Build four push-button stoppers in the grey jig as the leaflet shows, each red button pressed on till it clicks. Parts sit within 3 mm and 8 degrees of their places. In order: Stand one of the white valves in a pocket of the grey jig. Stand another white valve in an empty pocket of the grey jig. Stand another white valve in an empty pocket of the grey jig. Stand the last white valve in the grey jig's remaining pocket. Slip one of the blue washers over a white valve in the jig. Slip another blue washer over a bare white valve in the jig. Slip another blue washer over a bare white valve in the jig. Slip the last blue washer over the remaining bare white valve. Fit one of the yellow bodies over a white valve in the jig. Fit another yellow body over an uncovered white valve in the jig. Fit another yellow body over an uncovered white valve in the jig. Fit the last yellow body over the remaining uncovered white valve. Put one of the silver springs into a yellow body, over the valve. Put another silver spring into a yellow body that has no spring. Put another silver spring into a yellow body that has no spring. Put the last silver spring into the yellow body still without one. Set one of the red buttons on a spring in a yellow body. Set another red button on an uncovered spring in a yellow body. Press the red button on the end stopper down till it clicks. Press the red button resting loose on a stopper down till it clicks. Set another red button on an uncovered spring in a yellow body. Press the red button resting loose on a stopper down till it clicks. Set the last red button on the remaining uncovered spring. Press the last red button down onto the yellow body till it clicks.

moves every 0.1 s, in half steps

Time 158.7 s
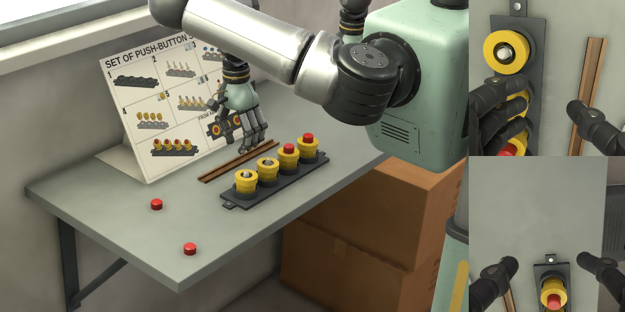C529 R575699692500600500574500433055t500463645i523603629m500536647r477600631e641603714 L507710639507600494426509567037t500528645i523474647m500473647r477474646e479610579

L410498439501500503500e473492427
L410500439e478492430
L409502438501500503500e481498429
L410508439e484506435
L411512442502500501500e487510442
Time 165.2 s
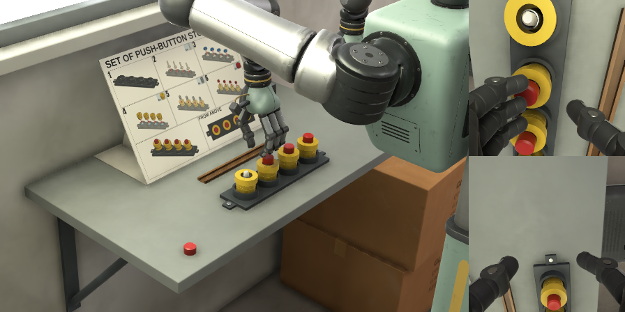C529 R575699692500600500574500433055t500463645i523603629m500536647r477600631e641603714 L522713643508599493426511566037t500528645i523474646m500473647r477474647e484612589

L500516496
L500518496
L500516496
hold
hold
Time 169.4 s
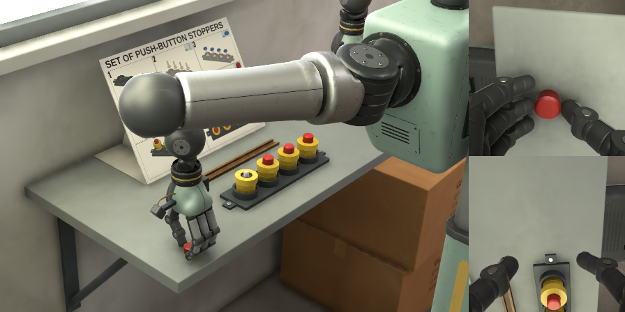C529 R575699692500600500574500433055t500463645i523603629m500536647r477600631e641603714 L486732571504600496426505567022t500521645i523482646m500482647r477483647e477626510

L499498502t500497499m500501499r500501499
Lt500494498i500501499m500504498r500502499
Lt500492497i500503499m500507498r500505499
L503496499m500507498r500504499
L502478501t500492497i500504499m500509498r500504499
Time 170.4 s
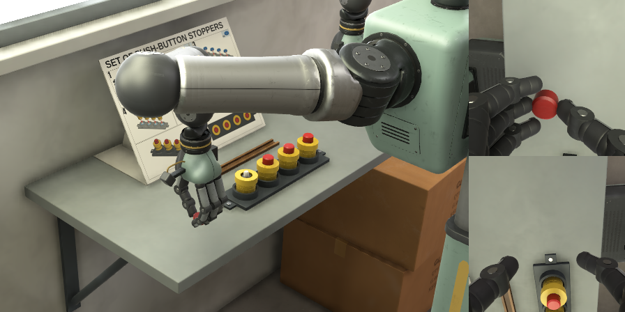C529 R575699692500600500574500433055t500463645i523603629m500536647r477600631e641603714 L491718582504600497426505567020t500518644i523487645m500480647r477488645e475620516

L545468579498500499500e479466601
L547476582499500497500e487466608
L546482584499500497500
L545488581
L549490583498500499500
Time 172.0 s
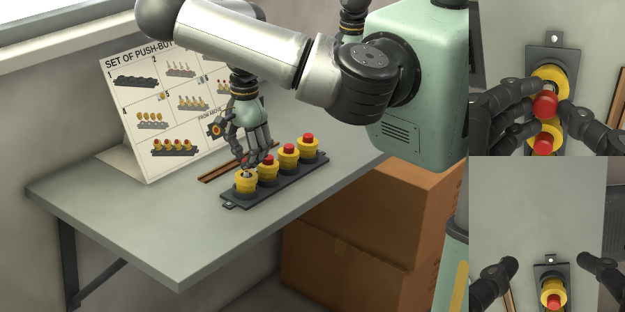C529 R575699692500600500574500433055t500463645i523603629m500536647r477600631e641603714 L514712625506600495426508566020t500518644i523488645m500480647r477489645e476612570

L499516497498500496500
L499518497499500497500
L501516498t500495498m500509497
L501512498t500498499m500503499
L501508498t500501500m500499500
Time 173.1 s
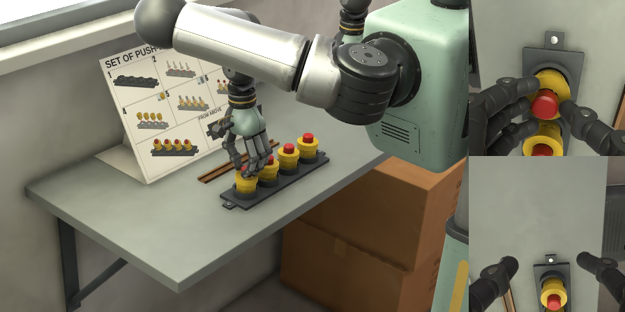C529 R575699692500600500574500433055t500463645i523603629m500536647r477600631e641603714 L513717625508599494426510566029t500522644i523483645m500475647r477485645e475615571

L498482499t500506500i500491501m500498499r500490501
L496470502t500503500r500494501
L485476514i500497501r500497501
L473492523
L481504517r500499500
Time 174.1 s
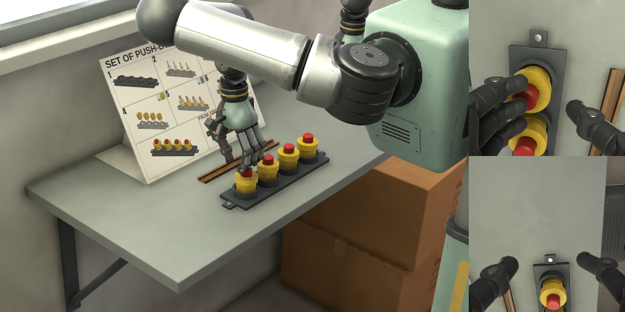C529 R575699692500600500574500433055t500463645i523603629m500536647r477600631e641603714 L509715628508599493426511566036t500528644i523474647m500474645r477474647e476615572

hold
Lm500499503
L501508498t500503500i500497500m500496503r500497500
L500496496t500506501i500494500m500492504r500494500
L498482492t500509500i500491500m500488503r500491500
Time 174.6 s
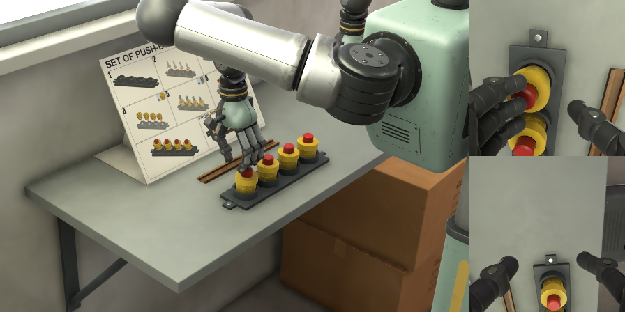C529 R575699692500600500574500433055t500463645i523603629m500536647r477600631e641603714 L509715629509599493426511566041t500530645i523471647m500472646r477472647e476614572

L485474473502500504500m500488502e495478469
L472472452504500505500t500505500m500495500e487478442
L462470434504500505500m500500499e484478419
L454468423504500505500m500503498e490468409
L453466422504500505500e498464404
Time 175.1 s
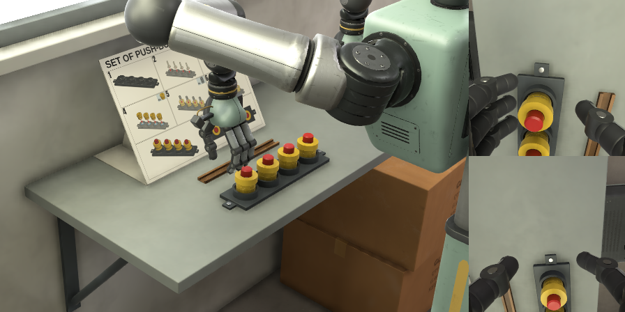C529 R575699692500600500574500433055t500463645i523603629m500536647r477600631e641603714 L501707615505600496426506567056t500537645i523465647m500464647r477465647e473608554

L453466422504500505500e502474400
L455468426504500505500
L460472433501500505500
L471480451502500504500
L481486468501500503500
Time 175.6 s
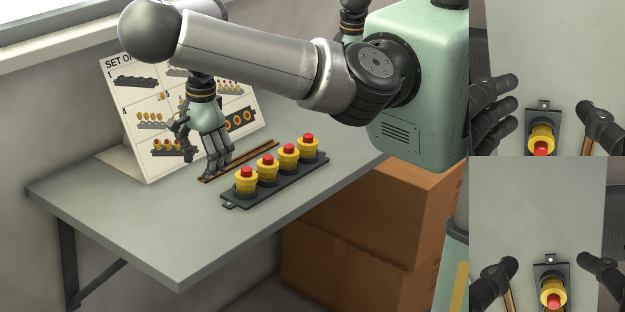C529 R575699692500600500574500433055t500463645i523603629m500536647r477600631e641603714 L489700597501600501426500567055t500537645i523465647m500465646r477465647e475605529

L492492486
hold
hold
hold
L502500497
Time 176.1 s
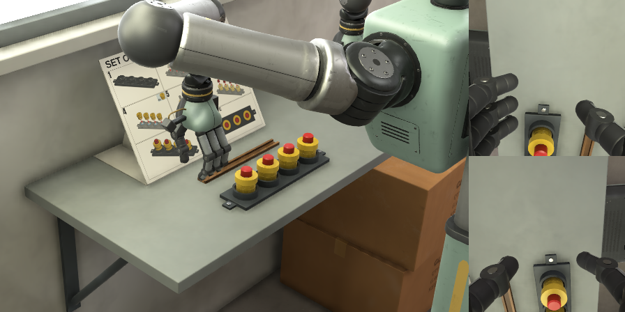C529 R575699692500600500574500433055t500463645i523603629m500536647r477600631e641603714 L488699596500600500426500567055t500537645i523465647m500465646r477465647e475605527

hold
hold
hold
hold
hold
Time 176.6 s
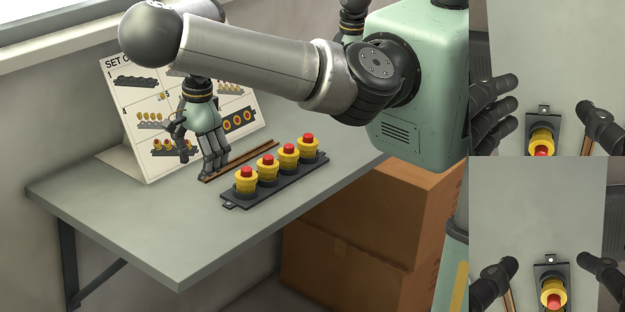C529 R575699692500600500574500433055t500463645i523603629m500536647r477600631e641603714 L488699595500600500426500567055t500537645i523465647m500465646r477465647e475605527

hold
hold
hold
hold
hold
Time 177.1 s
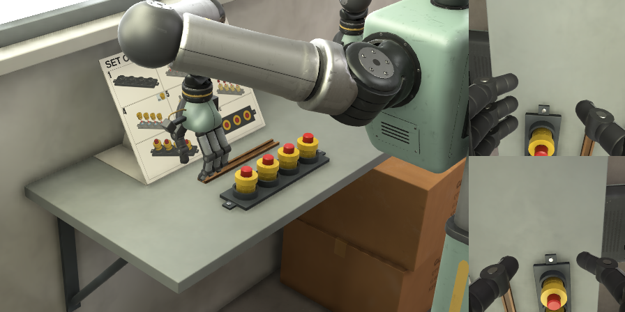C529 R575699692500600500574500433055t500463645i523603629m500536647r477600631e641603714 L488699595500600500426500567055t500537645i523465647m500465646r477465647e475605527

done
